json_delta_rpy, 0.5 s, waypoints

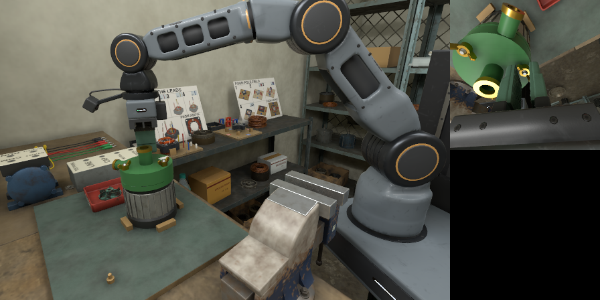R 561 -185 1082, 1 0 -100, -1 -100 0, 15. Base. Camera 546 368 1259, -26 -90 -34, -96 29 -2

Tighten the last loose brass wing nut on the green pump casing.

{"arm": {"position": {"x": 0.9, "y": -1.2, "z": 7.7}, "rotation": {"roll": -0.2, "pitch": 0.2, "yaw": 31.0}}, "base": {"forward": 0.0, "left": 0.1, "turn_left": 0.0}}
